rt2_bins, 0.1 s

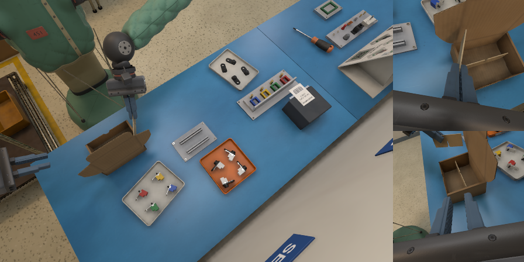R 727 -215 1053, 15 85 -50, 99 -17 0, 20. L 738 68 1024, 61 -35 -71, -49 -87 0, 1. Base. Camera 1102 27 1692, -27 24 -93, 61 79 3

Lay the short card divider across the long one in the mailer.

0 128 128 128 128 128 128 208 127 119 127 128 128 142 255 128 128 128
